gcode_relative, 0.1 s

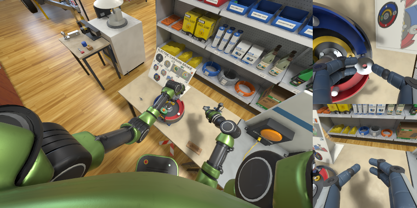R 493 -317 1027, 72 -26 -64, -34 -94 0, 20, tips 0 -19 145, 12 18 147, -12 18 147. L 635 -98 922, 12 -4 -99, 68 -73 11, 28, tips 0 22 127, 12 -23 131, -12 -24 130. Base. Camera 99 7 1708, 49 6 -87, 12 -99 0

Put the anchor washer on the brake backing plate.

T2 G91 G1 X0.5 Y0.1 Z-1.6 A0.0 B0.3 C0.3 S13.4
